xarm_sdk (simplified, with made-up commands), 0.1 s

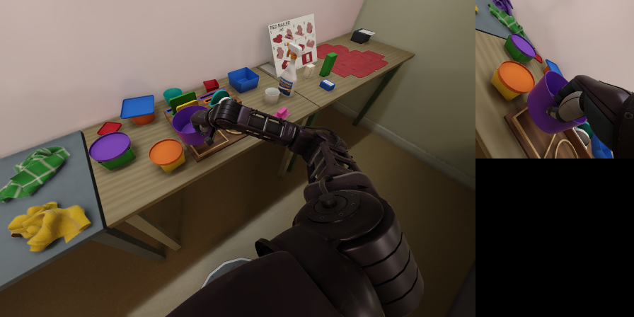R 553 -201 185, 28 -2 -96, 91 34 26, 0, tips 14 33 104, 16 45 106, 4 41 103, -11 39 102, -23 41 92. Base. Head -36 53. Camera 111 -46 628, 48 -35 -80, -59 -81 0
arm.set_servo_cartesian([552.9, -201.0, 184.6, 164.9, 6.2, 108.6])
arm.set_gripper_position(0)
arm.move_thumb(13.8, 32.9, 104.1)
arm.move_index(16.1, 44.6, 105.9)
arm.move_middle(4.0, 41.3, 103.5)
arm.move_ring(-10.7, 39.5, 102.1)
arm.move_little(-23.1, 41.3, 91.9)
base.move(0.0, 0.0, 0.0)
head.move(-35.9, 53.2)

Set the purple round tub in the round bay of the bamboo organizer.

arm.set_servo_cartesian([565.1, -266.3, 192.7, 165.6, 6.6, 99.4])
arm.move_thumb(11.1, 52.0, 95.9)
arm.move_index(16.4, 29.2, 99.1)
arm.move_middle(3.4, 39.6, 102.3)
arm.move_ring(-9.6, 36.9, 100.8)
arm.move_little(-22.3, 40.1, 91.5)
base.move(0.2, 0.0, 0.0)
